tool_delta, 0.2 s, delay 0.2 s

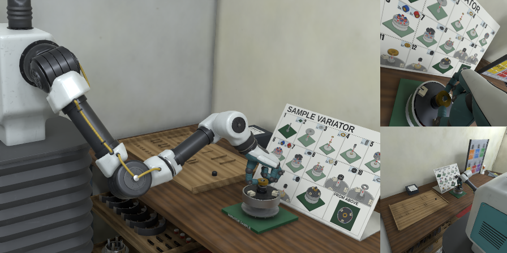R 237 660 1439, 3 100 2, 99 -3 17, 16, tips 15 25 106, 17 67 108, 6 45 63, -10 43 56, -22 42 51. Base. Camera 761, 1 32 95, 100 -4 0

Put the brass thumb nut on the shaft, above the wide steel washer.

R501498500499497587485t503508497i502490497m500500500r500500500l500500500 B500500500
